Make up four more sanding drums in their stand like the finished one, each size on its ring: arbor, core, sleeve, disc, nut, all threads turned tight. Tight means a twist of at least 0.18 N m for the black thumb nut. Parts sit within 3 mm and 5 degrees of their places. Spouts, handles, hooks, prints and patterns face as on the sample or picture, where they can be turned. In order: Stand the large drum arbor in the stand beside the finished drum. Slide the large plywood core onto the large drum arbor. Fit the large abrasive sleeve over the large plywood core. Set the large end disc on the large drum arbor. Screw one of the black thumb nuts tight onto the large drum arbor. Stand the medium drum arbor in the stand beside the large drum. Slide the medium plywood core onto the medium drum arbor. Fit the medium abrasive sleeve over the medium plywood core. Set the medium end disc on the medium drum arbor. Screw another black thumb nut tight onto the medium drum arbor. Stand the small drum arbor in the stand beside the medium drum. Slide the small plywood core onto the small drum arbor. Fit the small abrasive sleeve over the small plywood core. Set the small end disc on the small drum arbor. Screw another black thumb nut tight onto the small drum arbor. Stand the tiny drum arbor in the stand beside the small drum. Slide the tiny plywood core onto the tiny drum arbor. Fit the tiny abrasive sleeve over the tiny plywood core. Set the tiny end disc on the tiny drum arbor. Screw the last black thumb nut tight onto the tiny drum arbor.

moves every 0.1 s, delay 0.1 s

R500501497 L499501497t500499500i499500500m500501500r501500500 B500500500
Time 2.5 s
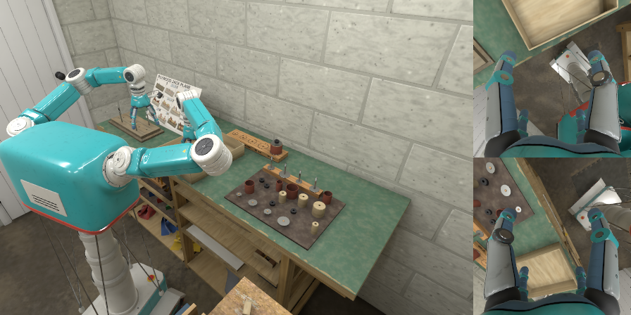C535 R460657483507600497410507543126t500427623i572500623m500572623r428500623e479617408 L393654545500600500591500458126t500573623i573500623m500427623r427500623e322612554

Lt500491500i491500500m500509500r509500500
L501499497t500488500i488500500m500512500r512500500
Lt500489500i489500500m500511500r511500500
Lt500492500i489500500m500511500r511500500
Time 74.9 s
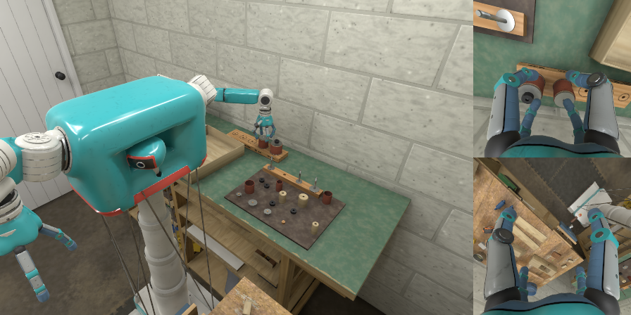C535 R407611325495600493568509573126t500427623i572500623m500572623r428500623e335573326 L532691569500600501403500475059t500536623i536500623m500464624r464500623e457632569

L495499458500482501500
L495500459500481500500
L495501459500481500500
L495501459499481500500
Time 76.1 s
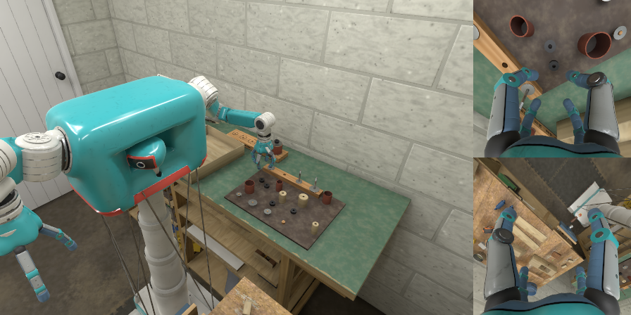C535 R407611325495600493568509573126t500427623i572500623m500572623r428500623e335573326 L527698518499600500453499412059t500536623i536500623m500464624r464500623e467651558

L498514494500495500500
L499510498500497500500
L499506498
L499504498
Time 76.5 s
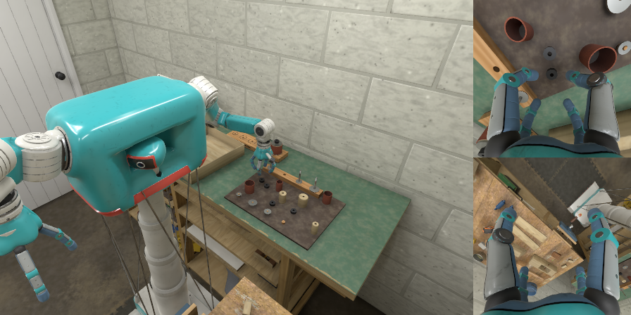C535 R407611325495600493568509573126t500427623i572500623m500572623r428500623e335573326 L527703515499600500460499408059t500536623i536500623m500464624r464500623e467655554

hold
L499502499
hold
hold
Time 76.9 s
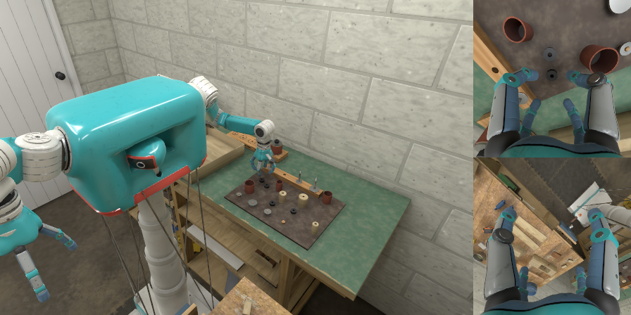C535 R407611325495600493568509573126t500427623i572500623m500572623r428500623e335573326 L527704515499600500460499408059t500536623i536500623m500464624r464500623e466655554

hold
L499513499
L499525500
L498529500
L498527499
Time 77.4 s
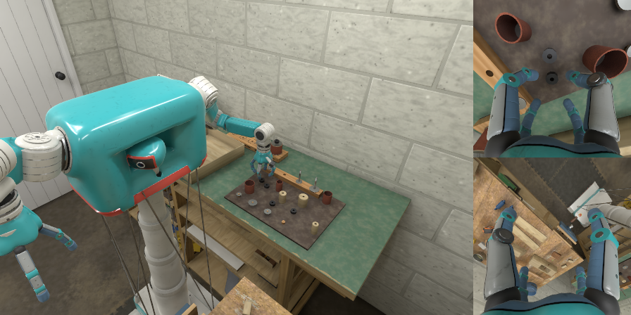C535 R407611325495600493568509573126t500427623i572500623m500572623r428500623e335573326 L527709516499600500460499408059t500536623i536500623m500464624r464500623e465657553

L499519499
L499512499
L499506499
L498503499
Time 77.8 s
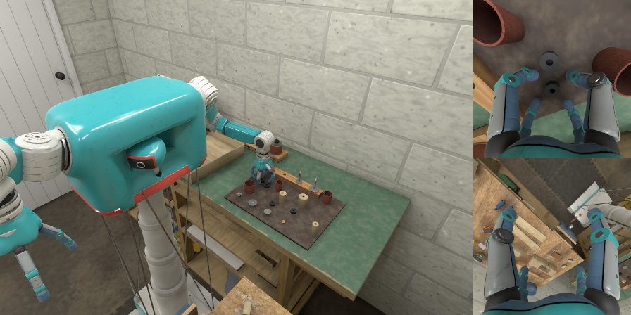C535 R407611325495600493568509573126t500427623i572500623m500572623r428500623e335573326 L527718516499600500460499408059t500536623i536500623m500464624r464500623e464659551

hold
L498501499
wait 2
Lt500496500i495500500m500506499r505500500
hold
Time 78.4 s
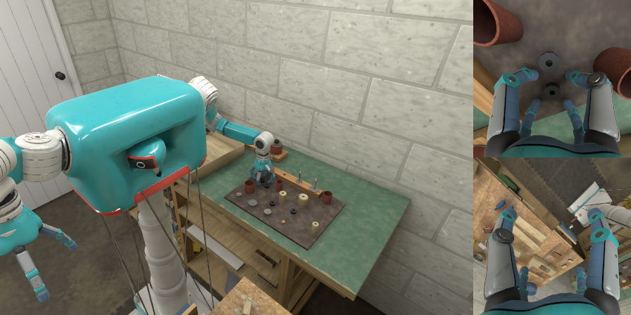C535 R407611325495600493568509573126t500427623i572500623m500572623r428500623e335573326 L527719516499600500460499408059t500536623i536500623m500464624r464500623e464659551

Lt500496500i495500500
Lt500496500i495500500m500505500r505500500
Lt500496500i495500500m500504500r504500500
Lt500496500i495500500m500504500r505500500
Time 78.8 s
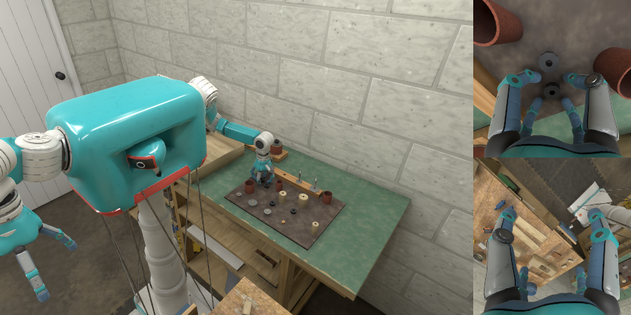C535 R407611325495600493568509573126t500427623i572500623m500572623r428500623e335573326 L527719516499600500460499408048t500531623i531500623m500469623r469500623e464659551

Lt500496500i495500500m500504500r505500500
Lt500496500i495500500m500504500r505500500
Lt500496500i495500500m500504500r505500500
Lt500496500i495500500m500504500r505500500
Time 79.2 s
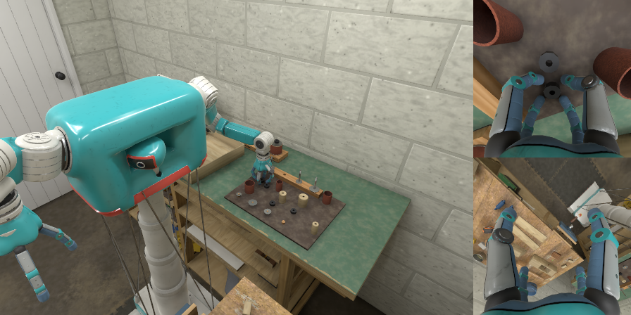C535 R407611325495600493568509573126t500427623i572500623m500572623r428500623e335573326 L527719516499600500460499408039t500526623i525500623m500474623r475500623e464659551

Lt500496500i495500500m500504500r505500500
Lt500496500i495500500m500504500r505500500
Lt500496500i495500500m500504500r505500500
Lt500496500i494500500m500504500r505500500
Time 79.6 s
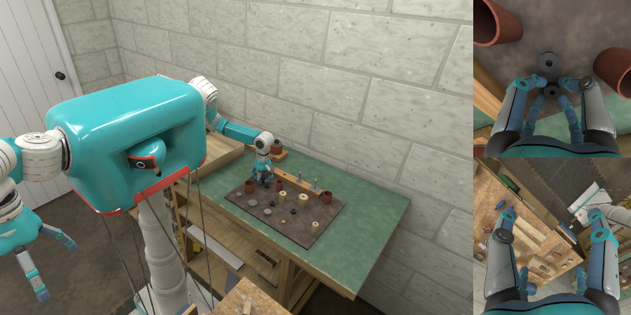C535 R407611325495600493568509573126t500427623i572500623m500572623r428500623e335573326 L527719516499600500460499408031t500522623i520500623m500478623r479500623e464659551

Lt500496500i497500499m500504500r503500500
Lt500496500i499500499m500504500r500500499
Lt500501500i500500499m500502500r500500499
Lt500496498i490500496m500507497r510500496
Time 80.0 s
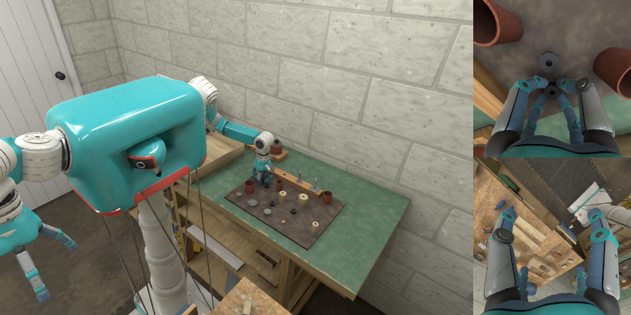C535 R407611325495600493568509573126t500427623i572500623m500572623r428500623e335573326 L527719516499600500460499408023t500518623i518500624m500482623r482500624e464659551

Lt500491495i482500492m500514493r517500493
Lt500486493i478500488m500519489r522500489
L499495499i479500489m500518490
L499486500500499500500t500488494r520500489
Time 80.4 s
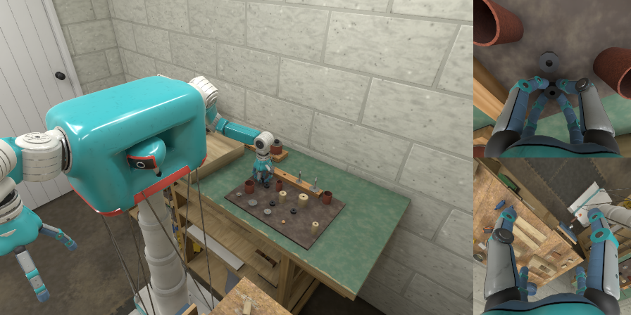C535 R407611325495600493568509573126t500427623i572500623m500572623r428500623e335573326 L527719516499600500460499408020t500517622i516500623m500484623r483500623e464659551

L499477504500497500500
L500469510500493500500
L501466519500489500500
L501468527500487500500
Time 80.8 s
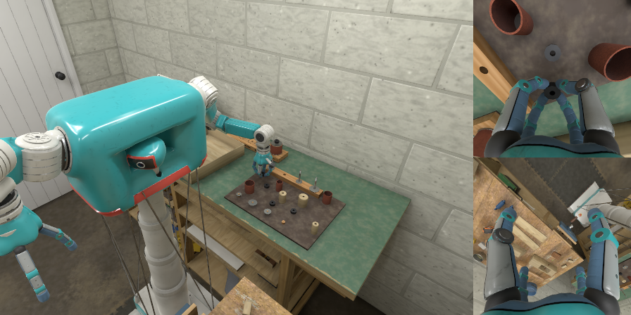C535 R407611325495600493568509573126t500427623i572500623m500572623r428500623e335573326 L527709518500600499465499406019t500516622i516500623m500484622r483500623e463656553

L502473533500485500500
L503478537500484500500
L503482540501482500500e499487510
L503485541501482500500
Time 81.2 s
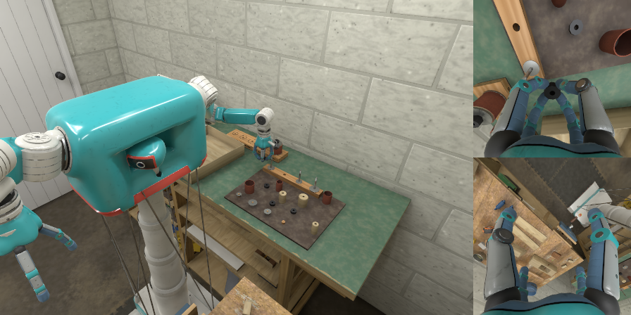C535 R407611325495600493568509573126t500427623i572500623m500572623r428500623e335573326 L529697533500600499487499401019t500516622i516500623m500484622r483500623e460651557

L503487542500482500500
L503488542500481500500
L502489542500481500500
L503489542500482500500
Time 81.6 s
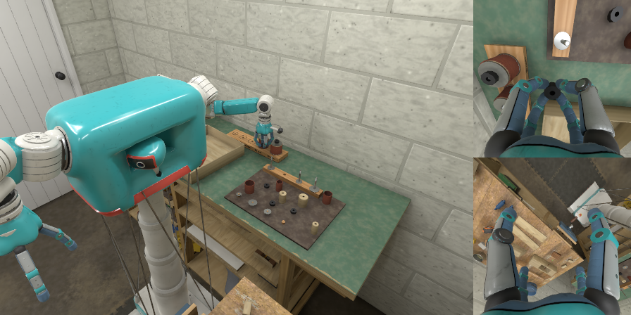C535 R407611325495600493568509573126t500427623i572500623m500572623r428500623e335573326 L530691550500600499512499401019t500516622i516500623m500484622r483500623e458647561

L503491543501482500500
L503494543501483500500
L503499541500484500500
L503505537500486500500
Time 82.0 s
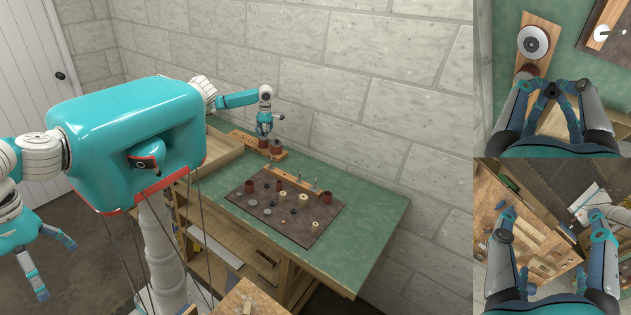C535 R407611325495600493568509573126t500427623i572500623m500572623r428500623e335573326 L532686572500600499542500409019t500516622i516500623m500484622r483500623e459644563

L502512529501488500500
L501516517501491500500
L500516507501494500500
L499512501
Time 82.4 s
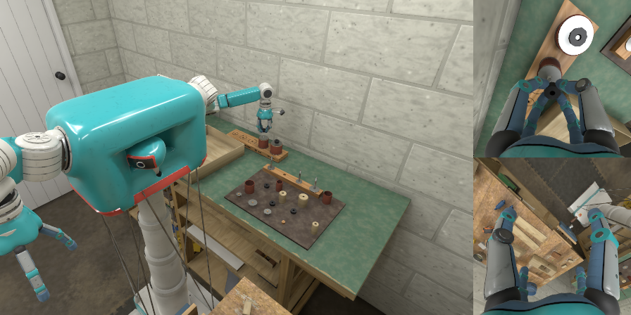C535 R407611325495600493568509573126t500427623i572500623m500572623r428500623e335573326 L534691585500600499558500418019t500516622i516500623m500484622r483500623e462644563

L499507498
L498504498500500499500
L498503498
hold
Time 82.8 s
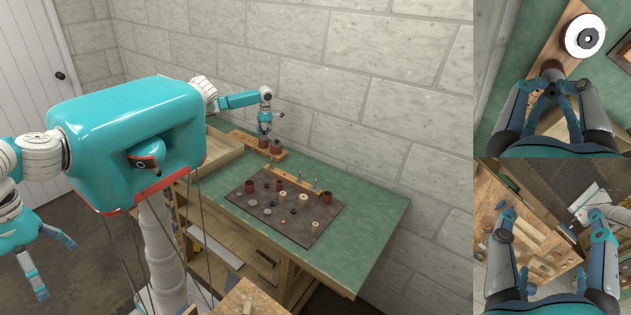C535 R407611325495600493568509573126t500427623i572500623m500572623r428500623e335573326 L534695586500600500560500420019t500516622i516500623m500484622r483500623e462645562

L499501498
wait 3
Li480501490r520501490
hold
hold
L499501499i480501489r520501489
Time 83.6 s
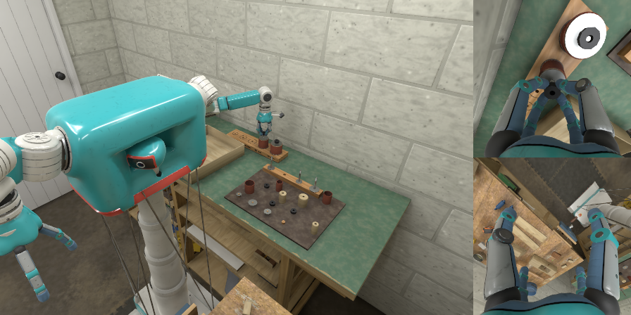C535 R407611325495600493568509573126t500427623i572500623m500572623r428500623e335573326 L534695586500600500560500420019t500516622i516500623m500484622r484500623e462645562

L500502499
L500503498
L499503498
L498504498i480501489r520501489
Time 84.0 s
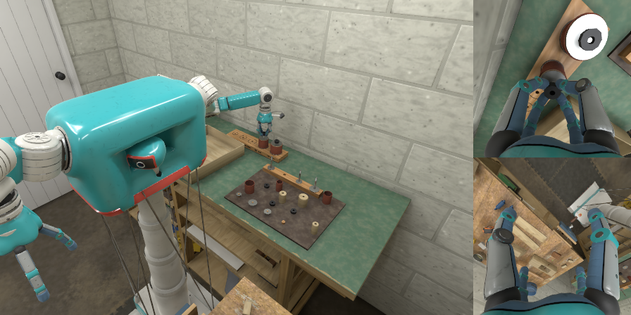C535 R407611325495600493568509573126t500427623i572500623m500572623r428500623e335573326 L534696586500600500560500420019t500516622i516500623m500484622r484500623e462646562

L498505498i480501489r520501489
L499505498i480501489r520501489
L499504498i480501489r520501489
Li480501489r520501489
